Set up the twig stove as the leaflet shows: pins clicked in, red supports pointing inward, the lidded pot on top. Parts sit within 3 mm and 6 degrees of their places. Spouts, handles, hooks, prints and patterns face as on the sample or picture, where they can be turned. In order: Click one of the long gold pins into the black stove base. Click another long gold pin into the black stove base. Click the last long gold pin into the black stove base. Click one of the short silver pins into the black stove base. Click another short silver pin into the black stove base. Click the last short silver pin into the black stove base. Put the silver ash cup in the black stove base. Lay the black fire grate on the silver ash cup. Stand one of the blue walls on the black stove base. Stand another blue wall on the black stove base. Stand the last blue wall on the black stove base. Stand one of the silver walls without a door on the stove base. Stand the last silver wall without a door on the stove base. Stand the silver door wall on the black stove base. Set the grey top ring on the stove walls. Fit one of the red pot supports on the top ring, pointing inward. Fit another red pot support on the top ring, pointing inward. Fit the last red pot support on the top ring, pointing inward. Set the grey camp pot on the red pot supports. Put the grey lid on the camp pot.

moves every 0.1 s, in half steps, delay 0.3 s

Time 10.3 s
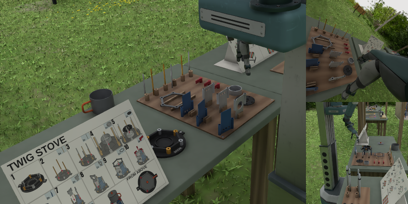C529 R568629531499600500500500600096t515488623i521606624m504606625e572498546

hold
Rm500498500
Ri498500500m500481499
Ri496500500m500456485
Ri495500500m501444462
Rm502457456
Ri498500500m502481467
Rm501495486
Rm501498493
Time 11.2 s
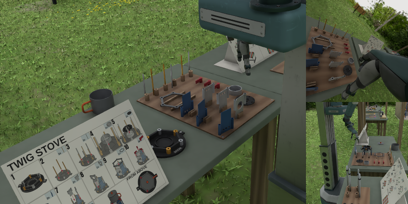C529 R568629531499600500500500600077t515488623i517605624m505554601e572498546

Rt500501500i499499500m500500495
R499498504t500511501i499489501
R496494511t500514501
R493486528500496500500t500514499i500485496
R487476549500494500500t500512493i500487489
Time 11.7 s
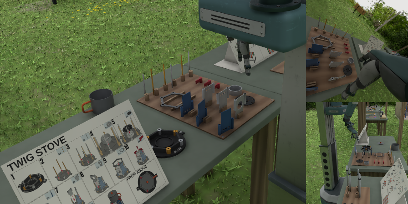C529 R568629531499600500500500600070t515489623i515604624m506543575e572498546

R479462565500494500500t500513486i501486483
R473448574500492500500t500511484i501489486
R469438577500490500500t501511488i501490493
R467432573500490500500t501512494i501490498
R466426567500492500500i501488500
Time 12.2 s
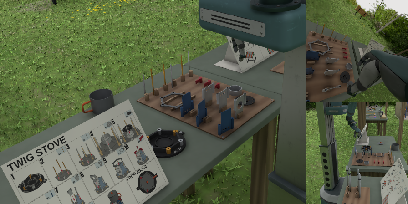C529 R564622544499600500495500600035t516512615i516579612m506544574e569487542

R464422561500492500500t501510500i500495500
R463418554500492500500t501507500i501495500
R464414547500492500500i501496500
R463410541500492500500t500500499i500499500
R463408533500492500500t500500498i501493497m500500499
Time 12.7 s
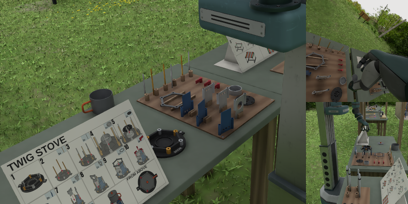C529 R555602562500600500487500599013t517527607i517566608m506544574e565464527

R464406525500492500500t500501500i500499500m500500501
R463402519500492500500t501503499i501495498m500500499
R466402512500492500500t501510496i501491496m500500497
R467400506500492500500t500501501i499501501m500500501
R469400500500492500500i499504502m500500502
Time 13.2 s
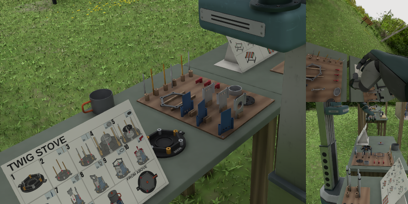C529 R546577572500600500479500598007t517530606i518561607m506544574e564447507

R470402493500494500500m500500502
R474410489500494500500t500498501
R479424486500494500500t500499500
R486446488
R493470493498498500500
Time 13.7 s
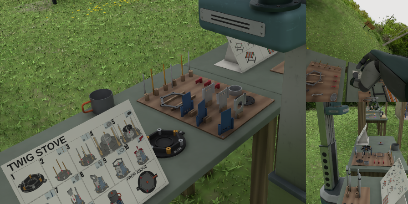C529 R538550572500600500473500596006t518532607i518562607m506544574e566437485

R495488497
hold
hold
hold
hold
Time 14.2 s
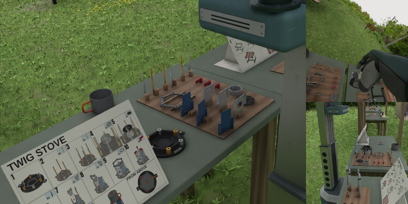C529 R535539570500600499470501595006t518532606i518562608m506544574e569435475

R500504500
R500512500e500512500
R500520500e500522498
R500526500e502530498
R500534500e500536498
R500542500e500542500
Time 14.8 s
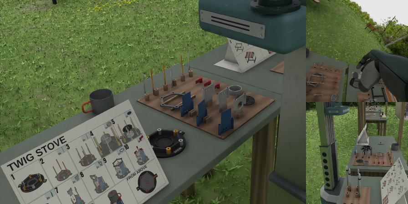C529 R535541569500600499470501595006t518532606i518562608m506544574e569436475

R500546500e498542502
R500552500e497542507
R500550500e499542506
R500544500e500542502
R500538500e500540498
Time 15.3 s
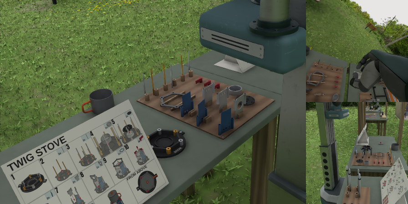C529 R535552570500600499470501595006t518532606i518562608m506544574e569446476

R502538500e500540500
R500538500e500540500
R500540502e500540500
R500538502e500540498
R500540500e500540500
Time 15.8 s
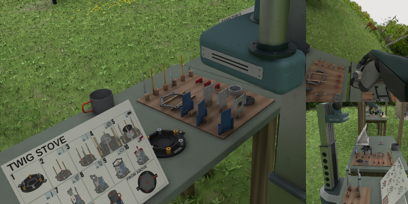C529 R535564569500600499470501595006t518532606i518562608m506544574e568457476

R500540498e500540500
R500540500e500540500
R500538500e500540498
R500538500e502540498
R500542500e500540500
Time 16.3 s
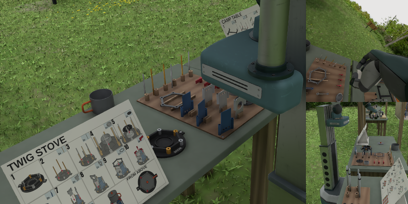C529 R535575569500600499470501595006t518532606i518562608m506544574e568468476

R500542500e500540500
R500538500e502540498
R500540500e500540498
R502540500e500540500
R502540500e500540500
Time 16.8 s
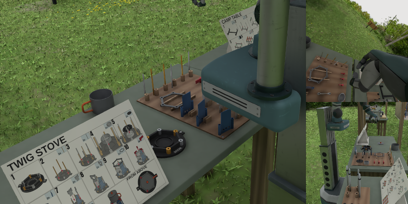C529 R535587570500600499470501595006t518532606i518562608m506544574e568479476

R500540500e500540500
R500538500e500540500
R500538500e500540500
R500540500e500540500
R500540500e500540500
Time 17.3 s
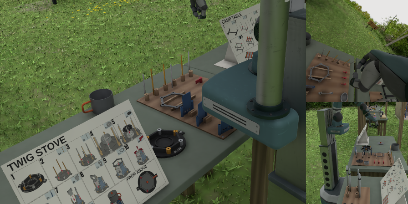C529 R535598569500600499470501595006t518532606i518562608m506544574e568491476

R500540500e500540500
R500540500e500540500
R500540500e500540500
R500540500e500540500
R500538500e502540498
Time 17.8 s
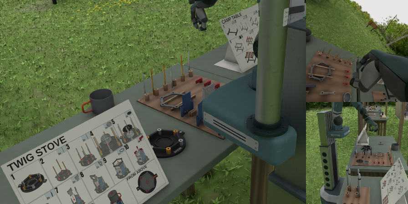C529 R535608569500600499470501595006t518532606i518562608m506544574e568501476

R500532500e503540493
R500522500e502534491
R500516500e501522496
hold
hold
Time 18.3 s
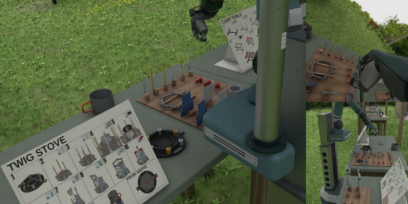C529 R535618569500600499470501595006t518532606i518562608m506544574e569513476

hold
hold
R495502495500498500500
R485500486500496500500
R466498472500490500500
R449496454498484500500
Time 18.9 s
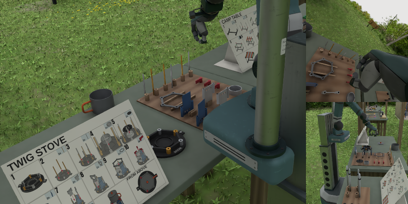C529 R535619570500600499470501595006t518532606i518562608m506544574e569515475

R432494441496480501500
R421492433496476501500
R416492428496474501500
R415492424496474501500
R417492422496474501500
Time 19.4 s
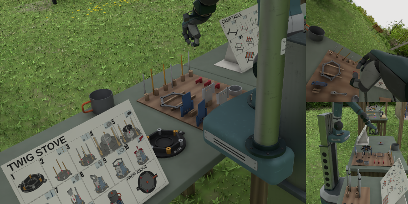C529 R525619560500600498459502591006t518532606i518562608m506544574e569515470

R418494419496472499500
R419494415496472499500
R421492413496474501500
R425492410496474501500
R428492407496472499500
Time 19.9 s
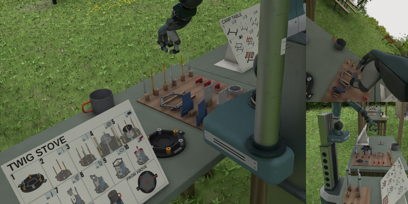C529 R502616539502600496436505576006t518532606i518562608m506544574e571514465

R430492405496472499500
R433492402496472499500
R439492399496472499500
R442492397496472499500
R446492394496472499500
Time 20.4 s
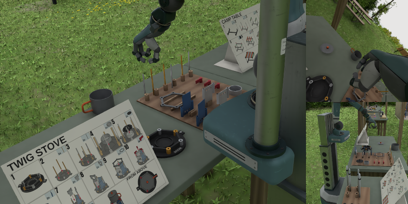C529 R485614518504600494420507559006t518532606i518562608m506544574e571514464

R450492393496474499500
R454492393496474499500
R456492392498474498500
R462494403497478496500
R469494420498482498500
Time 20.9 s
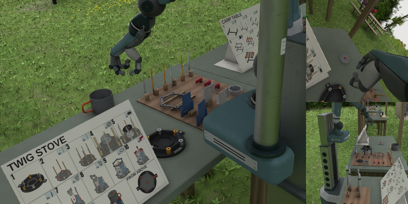C529 R472612492508599493408511537006t518532606i518562608m506544574e569514464

R480496445498488500500
R490498467498494500500
hold
hold
R499500496
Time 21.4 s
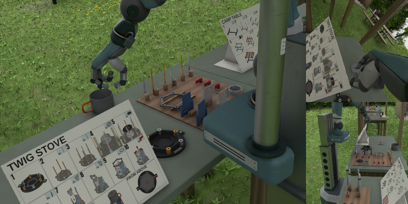C529 R463610471512599493403513518006t518532606i518562608m506544574e564515464

hold
hold
hold
B496500501
B485500503
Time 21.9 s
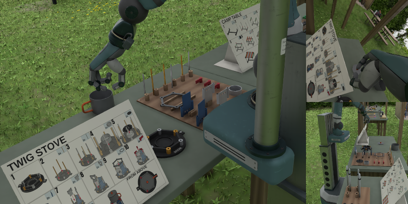C529 R462610469512599493402513518006t518532606i518562608m506544574e564515464

B470500505
B457500507
B448500509
B444499511
B446499511
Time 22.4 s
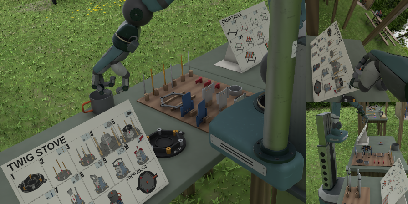C529 R467611461512599493402513517006t518532606i518562608m506544574e567515458

B453500507
B464500504
B478500504
B493500501
B501500493
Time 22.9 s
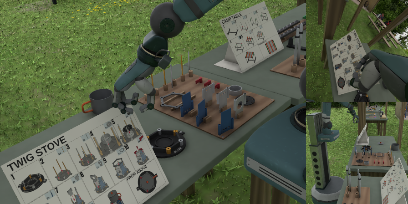C529 R483610434512599493402512514006t518532606i518562608m506544574e583515435

B504500484
B504500474
R502498500 B505500465
B506500456
B508500449
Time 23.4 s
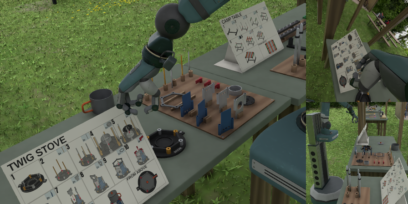C529 R485610435512599493402513516006t518532606i518562608m506544574e586515431

B509499442
R500500502 B510499436
B510499431
B511499427
B511499423
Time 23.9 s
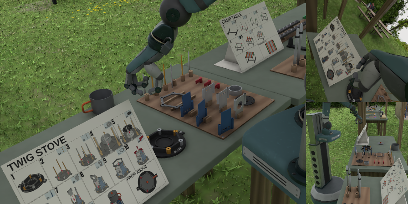C529 R488610460510599491407513534006t518532606i518562608m506544574e587515437

B512499421
B512499419
B512499420
B512499421
R502500500 B512499423
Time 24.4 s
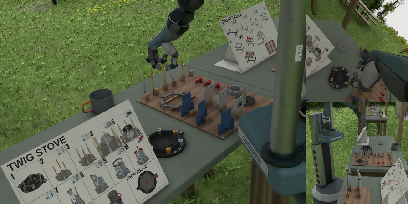C529 R502610498507599488421513559006t518532606i518562608m506544574e590515447

B511499426
B510499430
B510499435
B509499442
B508499449
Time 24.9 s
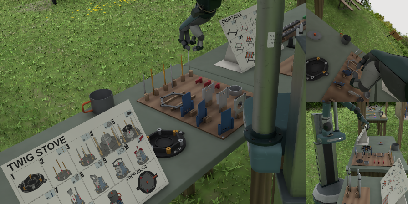C529 R527610530503599487441513580006t518532606i518562608m506544574e596515455

B506499456
R500500498 B505499464
B504499473
B503500482
R498500500 B501500492
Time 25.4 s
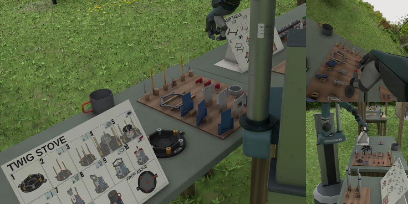C529 R549610546501599486459513590006t518532606i518562608m506544574e602515460

hold
hold
hold
hold
hold
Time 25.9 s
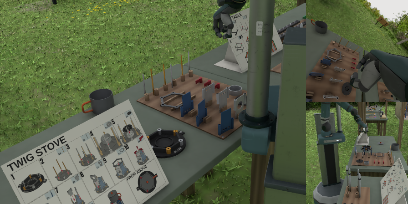C529 R553610549500599486462513592006t518532606i518562608m506544574e604515461

hold
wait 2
R497504507
R495510517502500500500
R487520539504500501500
R480530559504500501500
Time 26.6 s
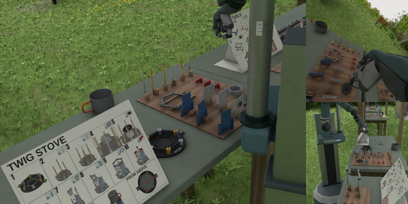C529 R553611550500599486462513592006t518532606i518562608m506544574e604515461

R473538574506500501500
R471544585509500502500
R470546591509500502500
R470548591511500502500
R470548591511498502500
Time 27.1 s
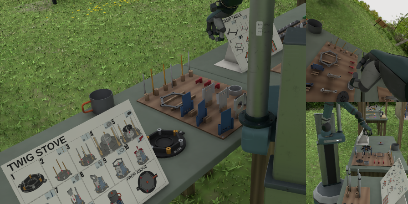C529 R548618564499600490462509592006t518532606i518562608m506544574e598518474

R470546591511498502500
R468546591511500502500
R468548593511500502500
R468548591511498502500
R470546591511498502500
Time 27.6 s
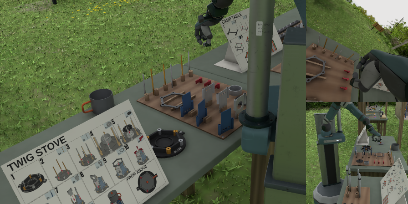C529 R539631589498600498461501592006t518532606i518562608m506544574e588529496

R471544589511500502500
R473542584509500502500
R476536569509498502500
R481528552
R490516532504500501500
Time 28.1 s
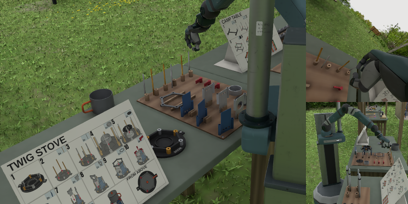C529 R531644614497600505460494591006t518532606i518562608m506544574e580547515

R497506517
R499500506
hold
hold
hold
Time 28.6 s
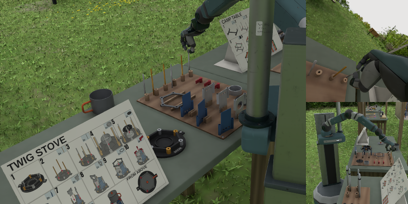C529 R527649624496600508460491591006t518532606i518562608m506544574e577561523

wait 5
R496504499
R489510496500498500500
R478518492502496500500
R472526491502494500500
R474530491500496500500
R480528491
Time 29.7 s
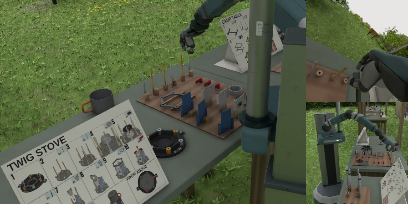C529 R526650624496600509459490591006t518532606i518562608m506544574e576562523

R489520496500498500500
R495510497
R498504498
hold
hold
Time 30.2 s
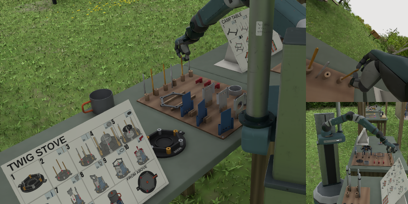C529 R520657622496600509456490589006t518532606i518562608m506544574e573566524

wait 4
Rt500505500i501495500
hold
hold
Ri500495500
Rt500501500i500495500
Rt500497500i500495500
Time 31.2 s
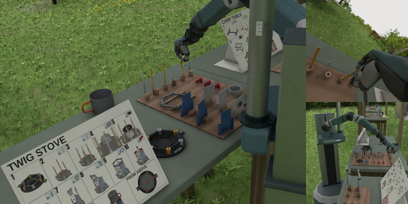C529 R520658622496599509456490589002t518535607i519559608m506544574e573566524

Rt500498500i500500499
Rt500501498i500499498m500500499
Ri500499498m500500497
Rt500504498i500497499
Rm500500497
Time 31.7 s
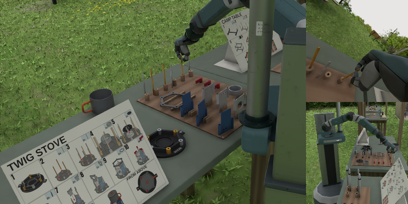C529 R520657622496599509456490589000t518534607i519554608m506543574e573566524

Rt500502500m500500497
Rm500500497
Rm500500497
Rt501503499m500500497
Ri501497499
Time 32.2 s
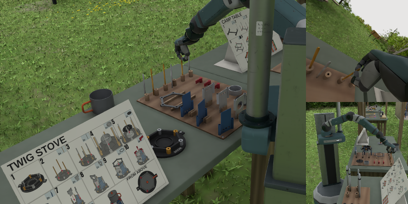C529 R520658622496600509456490589000t517536606i519553607m506544570e573566524

hold
R500496500
R500490500
R502478500
R502462500
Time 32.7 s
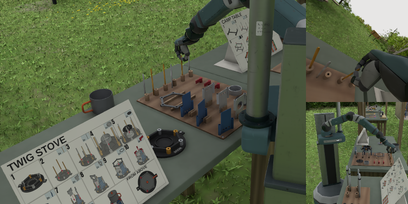C529 R520658622496600509456490589000t518536606i519553607m506544566e573566524

R499446492
R496438478500498500500
R492444455500496500500
R486464425500494500500
R481484406498490500500
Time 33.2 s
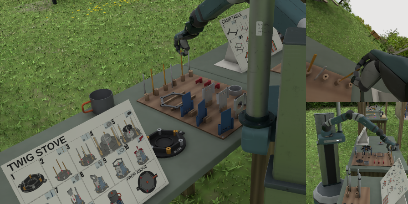C529 R520648621495599509456490589000t518536606i520553607m506544566e574559520

R480494400498490500500
R479502398498488500500
R479504398498488498500
R479504398498488500500
R477506396498488500500
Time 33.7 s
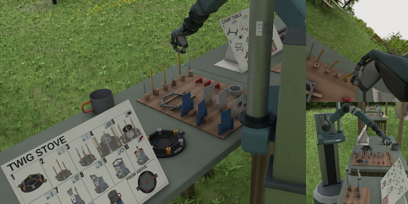C529 R516641599494599509449490585000t518536606i520553607m506544566e575542507

R477506396498486500500
R477504396498486500500
R479504396498484500500
R479506396498484498500
R477506396498484500500
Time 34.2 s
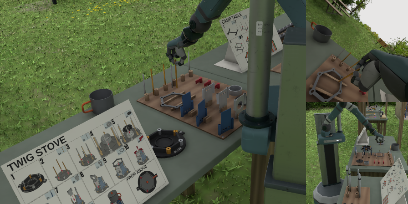C529 R511643574493599508440490579000t518536606i520553607m506544566e574534497

R477504396498482500500
R477504394498482500500
R477504394498480500500
R477506394500480500500
R479506394498480500500
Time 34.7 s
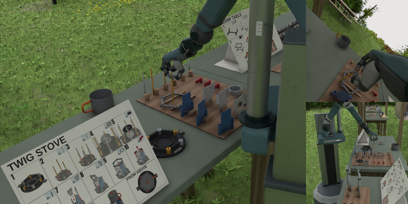C529 R506644546493600506429490569000t518536606i520553607m506544566e575528485

R477504394498480500500
R477504394498478500500
R477506396498478500500
R480506400498478500500
R482504412498480500500
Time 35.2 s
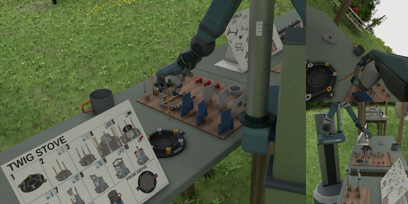C529 R500645518491600505417490555000t518536606i520553607m506544566e574524475

R485502430498484500500
R487500452498490500500
R493500471498494500500
R497502484
R499500494500498500500
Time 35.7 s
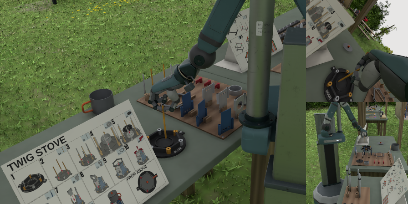C529 R496647494491600503408491539000t518536606i520553607m506544566e573523467

hold
hold
hold
hold
hold
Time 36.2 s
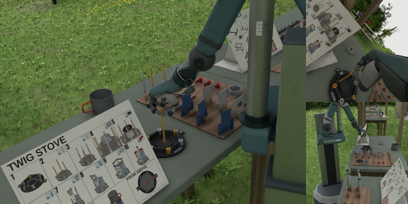C529 R495647491491600502407491536000t518536606i520553607m506544566e573523466

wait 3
R504502499
R508504497
R513508496502498502500
R515514495
R509522496
R504524499
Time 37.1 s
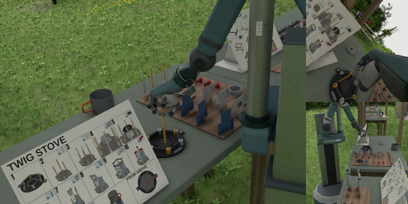C529 R495647490491600502407491536000t518536606i520553607m506544566e573523466

R500520500
R500514500
R502510500
R502506500
R500502500
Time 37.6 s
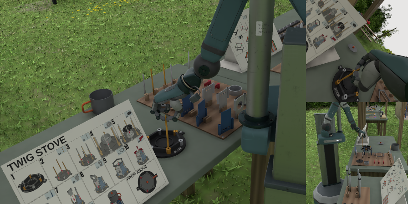C529 R497653490490599503407490535000t518536606i520553607m506544566e569525468

hold
hold
R500502500
R500504500
R500506500
R500508500
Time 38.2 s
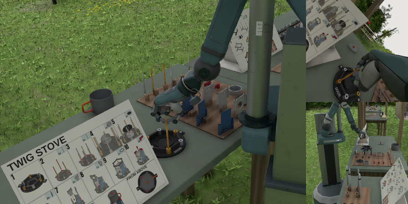C529 R498654490490599503407490535000t518536606i520553607m506544566e568526468

R500506500
R502504500
R502502500
hold
hold
